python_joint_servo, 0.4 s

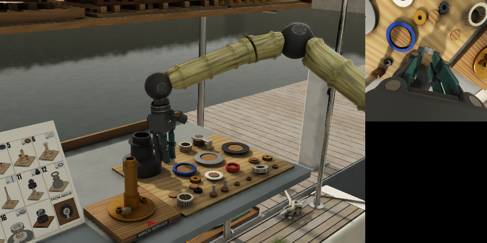R joints 121 21 53 82 -52 -77 50, 825 -65 100, -11 0 -99, 8 100 0, 21. Torso joints 551. Camera 210 1055 684, 42 -84 -34, -89 -45 1
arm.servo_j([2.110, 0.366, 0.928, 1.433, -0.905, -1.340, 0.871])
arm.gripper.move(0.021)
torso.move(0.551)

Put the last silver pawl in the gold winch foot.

arm.servo_j([2.081, 0.182, 0.950, 1.306, -0.819, -1.312, 1.114])
arm.gripper.move(0.015)
torso.move(0.550)
